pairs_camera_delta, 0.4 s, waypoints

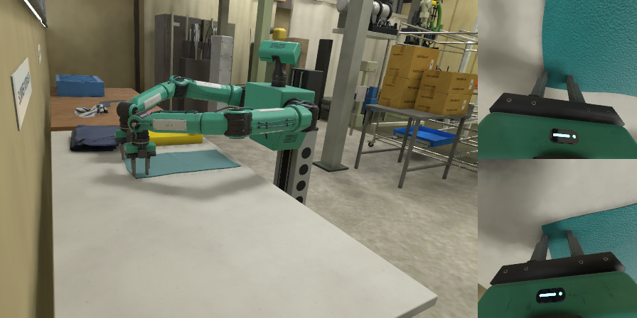R -497 -11 1442, -8 96 29, 87 -7 48, 39. L -394 54 1281, -10 93 35, 87 -9 48, 40. Base. Camera 513, 9 -94 -32

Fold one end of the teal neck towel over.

R: position x=+4 y=+1 z=+3 grip=-15 | L: position x=+4 y=+1 z=+3 grip=-15 | base forward=+0 left=+0 turn_left=+0.0
